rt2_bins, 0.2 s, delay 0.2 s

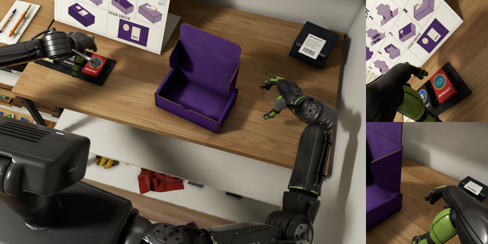R 597 -310 85, 2 45 -89, 93 31 18, 80, tips 15 0 124, 24 94 125, 6 94 125, -10 40 66, -22 39 60. L 535 271 77, 0 21 -98, -100 1 0, 96, tips 15 10 124, 24 -103 125, 7 -103 125, -10 -40 66, -22 -39 60. Base. Camera -82 -302 1068, 46 17 -87, 37 -93 1

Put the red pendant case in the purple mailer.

0 125 129 130 128 127 128 44 128 128 128 128 128 128 128 128 128 128 128 128 128 128 128 125 129 130 128 127 128 0 128 128 128 128 128 128 128 128 128 128 128 128 128 128 128 130 127 128
